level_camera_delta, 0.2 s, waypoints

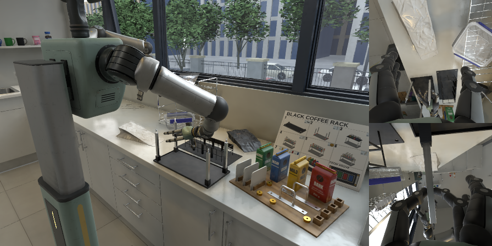R -58 530 1279, -72 30 63, -66 -2 -75, 8, tips 0 -13 144, 23 78 145, 0 12 146, -23 77 145. L -236 357 1515, -1 100 -1, 83 1 55, 126, tips 0 76 145, 23 -74 147, 0 -74 147, -23 -74 147. Base. Camera 661, -1 34 94, 100 2 0

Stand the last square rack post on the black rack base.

R501509500500500500492t500517492i500500500m500470482 L500500500 B500500500
